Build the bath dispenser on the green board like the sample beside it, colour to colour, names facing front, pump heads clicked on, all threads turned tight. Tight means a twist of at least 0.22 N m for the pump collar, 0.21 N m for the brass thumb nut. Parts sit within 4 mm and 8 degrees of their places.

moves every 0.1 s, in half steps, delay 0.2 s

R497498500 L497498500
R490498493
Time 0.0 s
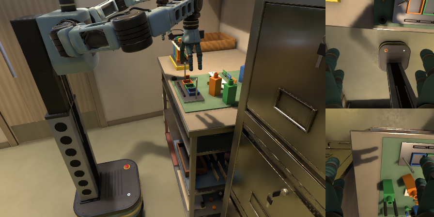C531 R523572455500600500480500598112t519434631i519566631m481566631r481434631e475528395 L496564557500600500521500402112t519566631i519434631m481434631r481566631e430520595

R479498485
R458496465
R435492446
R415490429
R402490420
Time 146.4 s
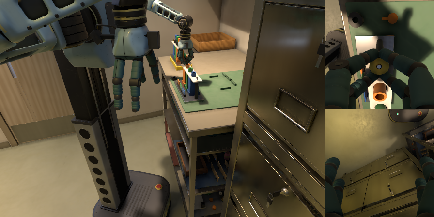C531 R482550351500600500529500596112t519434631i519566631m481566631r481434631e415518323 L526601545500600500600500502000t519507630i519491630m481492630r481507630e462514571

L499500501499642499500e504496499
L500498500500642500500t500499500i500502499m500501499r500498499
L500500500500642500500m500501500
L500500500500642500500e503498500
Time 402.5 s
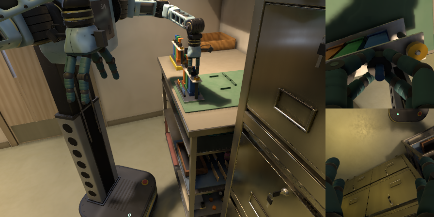C531 R455550361500600500531500595112t519434631i519566631m481566631r481434631e386518336 L533599499500600501473500404010t519512630i519486631m481488630r481512630e492528561

L500498500499644501500m501515493r501484492
L499498499499644501500e501492501
L499498499499644501500
L499498499500644500500
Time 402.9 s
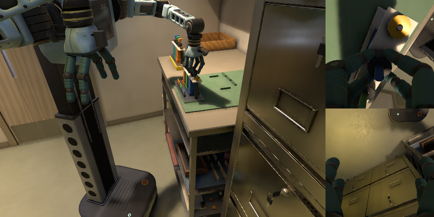C531 R454550361500600500531500595112t519434631i519566631m481566631r481434631e386518336 L533599499500600501411500454010t519512630i519486631m481488630r481512630e492528561

L499498499500644500500
L497498500500644500500
L497498500500636500500t499490496i501519491m501514494r501484493
L497498500500598500500
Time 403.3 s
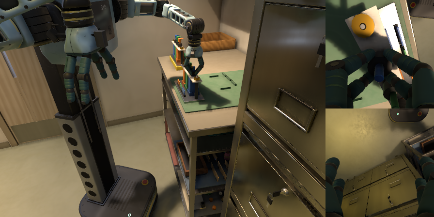C531 R455550361500600500531500595112t519434631i519566631m481566631r481434631e386519335 L533599499500600501406500534010t519512630i519486631m481488630r481513630e492527561

L497498500500554500500
Li501519491m501514494r501484493
Lt499494498i501513495m501508497r501490496
Li501513495m501508497r501490496
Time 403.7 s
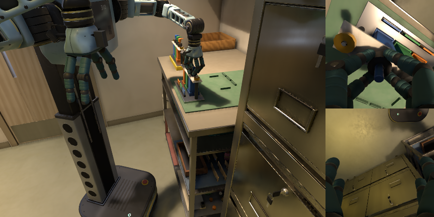C531 R455550361500600500531500595112t519434631i519566631m481566631r481434631e386519335 L533600499500600500436500577010t519512630i519486631m481488630r481513630e492527561

Li501513495m501508497r501490496
Lt499497499i501507498m501504499r501495498
L497498500t500499500i500501500m500501500r500499500
Lt500502500i500498500m500498500r500502500
Lt500504500i500496500m500496500r500504500
L497498500500476500500t500508500i500493499m500492500r500507500
L497498500500434500500t499509500i500492499m500490500r500509500
L497498500500392500500t499509500i500495500r500509500e503498497
